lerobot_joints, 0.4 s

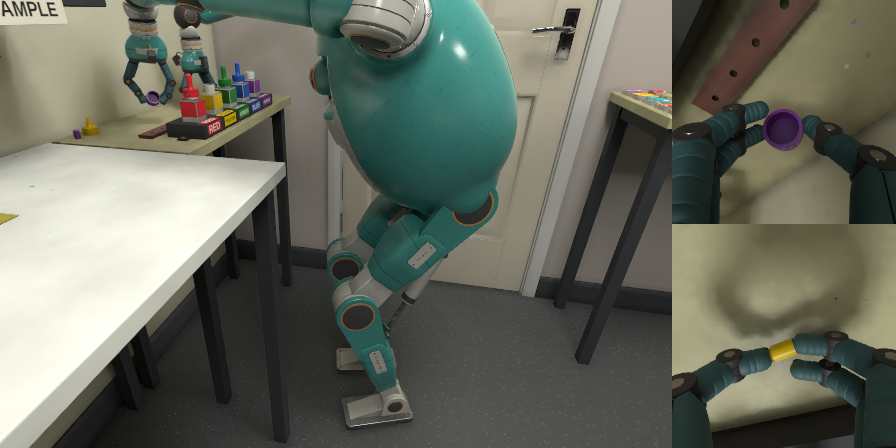R joints 108 94 -89 99 -80 75 -30, 504 -408 815, 0 0 -100, -53 -85 0, 14, tips 0 -18 129, 12 14 131, -12 12 130. L joints 131 6 -87 40 -76 76 82, 572 -199 869, 11 -16 -98, 93 36 5, 29, tips 0 24 146, 12 -21 147, -12 -23 147. Torso joints 364. Base. Camera 217 886 1056, -9 -88 -46, -100 10 1
{"right_j1.pos": 107.7, "right_j2.pos": 93.6, "right_j3.pos": -88.7, "right_j4.pos": 98.9, "right_j5.pos": -79.9, "right_j6.pos": 75.3, "right_j7.pos": -29.8, "right_grip.pos": 11, "right_thumb_x.pos": 0.0, "right_thumb_y.pos": -17.7, "right_thumb_z.pos": 129.5, "right_index_x.pos": 11.5, "right_index_y.pos": 14.5, "right_index_z.pos": 130.5, "right_middle_x.pos": -11.5, "right_middle_y.pos": 12.1, "right_middle_z.pos": 130.2, "left_j1.pos": 130.7, "left_j2.pos": 5.8, "left_j3.pos": -86.8, "left_j4.pos": 39.9, "left_j5.pos": -75.5, "left_j6.pos": 76.0, "left_j7.pos": 82.0, "left_grip.pos": 23, "left_thumb_x.pos": 0.0, "left_thumb_y.pos": 23.9, "left_thumb_z.pos": 145.9, "left_index_x.pos": 11.5, "left_index_y.pos": -21.1, "left_index_z.pos": 146.7, "left_middle_x.pos": -11.5, "left_middle_y.pos": -22.7, "left_middle_z.pos": 147.2, "t1.pos": 363.9, "forward.pos": 0.0, "left.pos": 0.0, "turn_left.pos": 0.0}

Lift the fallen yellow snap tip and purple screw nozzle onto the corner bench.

{"right_j1.pos": 107.7, "right_j2.pos": 93.6, "right_j3.pos": -88.6, "right_j4.pos": 99.0, "right_j5.pos": -80.0, "right_j6.pos": 75.3, "right_j7.pos": -29.7, "right_grip.pos": 9, "right_thumb_x.pos": 0.0, "right_thumb_y.pos": -16.8, "right_thumb_z.pos": 128.4, "right_index_x.pos": 11.5, "right_index_y.pos": 12.3, "right_index_z.pos": 129.7, "right_middle_x.pos": -11.5, "right_middle_y.pos": 12.2, "right_middle_z.pos": 130.1, "left_j1.pos": 128.0, "left_j2.pos": 2.4, "left_j3.pos": -87.7, "left_j4.pos": 34.2, "left_j5.pos": -76.4, "left_j6.pos": 73.9, "left_j7.pos": 79.1, "left_grip.pos": 21, "left_thumb_x.pos": 0.0, "left_thumb_y.pos": 22.0, "left_thumb_z.pos": 145.2, "left_index_x.pos": 11.5, "left_index_y.pos": -21.2, "left_index_z.pos": 146.7, "left_middle_x.pos": -11.5, "left_middle_y.pos": -21.2, "left_middle_z.pos": 146.9, "t1.pos": 364.0, "forward.pos": -0.2, "left.pos": 0.0, "turn_left.pos": 0.0}
